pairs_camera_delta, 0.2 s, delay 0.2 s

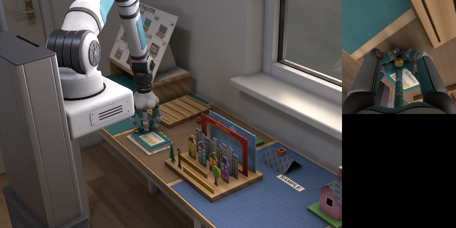R -93 45 1911, 5 89 45, 58 34 -74, 32, tips 0 -24 146, 23 -8 146, 14 19 147, -14 19 146, -23 -7 147. Base. Camera 929, -5 -89 -45

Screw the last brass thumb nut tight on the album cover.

position x=+0 y=-1 z=+0 rotation rx=-2.7 ry=-42.7 rz=-21.5 grip=+1 thumb thumb_x=+0 thumb_y=+1 thumb_z=+0 index index_x=+0 index_y=+0 index_z=+0 middle middle_x=+0 middle_y=+1 middle_z=+0 ring ring_x=+0 ring_y=+0 ring_z=+0 little little_x=+0 little_y=+0 little_z=+0
